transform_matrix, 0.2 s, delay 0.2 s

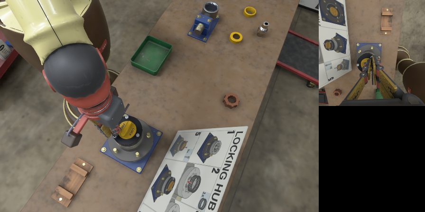R 461 -369 190, 0 -1 -100, -100 8 0, 4. Camera 629 -487 726, -13 38 -91, 94 35 1
matrix: -0.080 -0.997 0.002 0.461 -0.997 0.080 -0.008 -0.369 0.008 -0.003 -1.000 0.190; gripper: 0.004

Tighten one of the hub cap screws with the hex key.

matrix: 0.385 -0.923 0.000 0.459 -0.923 -0.385 -0.010 -0.370 0.009 0.004 -1.000 0.188; gripper: 0.000
